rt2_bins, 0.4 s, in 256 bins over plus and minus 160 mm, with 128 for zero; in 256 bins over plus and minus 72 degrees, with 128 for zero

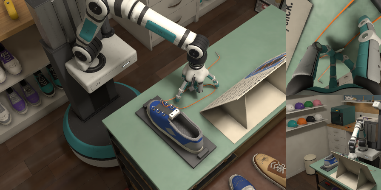R 570 209 25, 0 0 -100, -94 35 0, 2, tips 0 -8 133, 94 -31 143, 7 8 134, -5 6 133, -94 -30 142. Base. Camera 1087 -420 1114, -48 33 -81, 66 75 -8

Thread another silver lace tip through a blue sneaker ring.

0 128 124 136 126 124 127 255 128 128 128 128 128 128 128 128 128 128 128 128 128 128 128 128 128 128
